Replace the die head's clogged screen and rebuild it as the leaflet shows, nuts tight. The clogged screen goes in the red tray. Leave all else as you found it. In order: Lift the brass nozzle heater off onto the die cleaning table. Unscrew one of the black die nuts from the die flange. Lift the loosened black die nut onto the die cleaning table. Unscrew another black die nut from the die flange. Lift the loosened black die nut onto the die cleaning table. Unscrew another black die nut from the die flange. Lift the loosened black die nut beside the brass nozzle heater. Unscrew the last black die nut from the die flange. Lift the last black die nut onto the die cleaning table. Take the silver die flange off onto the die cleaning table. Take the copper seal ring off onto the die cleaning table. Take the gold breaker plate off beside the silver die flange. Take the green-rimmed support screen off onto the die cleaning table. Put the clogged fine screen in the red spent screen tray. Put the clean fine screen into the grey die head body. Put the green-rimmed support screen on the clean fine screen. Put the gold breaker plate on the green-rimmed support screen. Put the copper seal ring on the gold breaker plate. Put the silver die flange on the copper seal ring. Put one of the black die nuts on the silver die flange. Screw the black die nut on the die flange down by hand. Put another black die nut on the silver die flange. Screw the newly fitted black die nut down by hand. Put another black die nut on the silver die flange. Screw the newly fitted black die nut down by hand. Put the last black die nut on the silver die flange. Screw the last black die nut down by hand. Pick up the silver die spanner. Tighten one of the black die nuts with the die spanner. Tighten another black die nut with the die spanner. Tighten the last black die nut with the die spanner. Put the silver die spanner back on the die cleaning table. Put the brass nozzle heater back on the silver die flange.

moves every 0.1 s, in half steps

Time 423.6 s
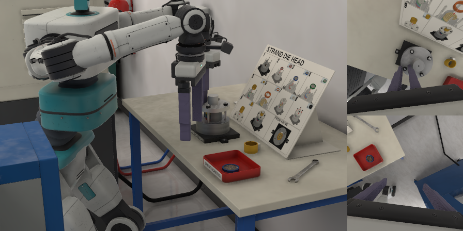C519 R511622582500600500477500403128e441572561 L521648720500600500579500438019e503582793

hold
hold
hold
hold
hold
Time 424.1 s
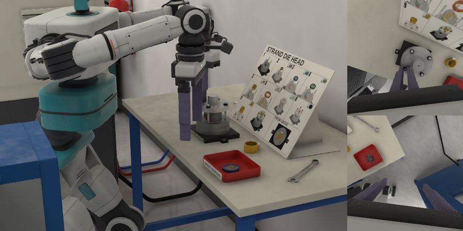C519 R511622582500600500477500403128e441572561 L521648720500600499578500438012e503582793

L500500500502526499500
L500500500502572499500e501494497
L500500500500602500500
L500500500500612500500
L500500500500614500500
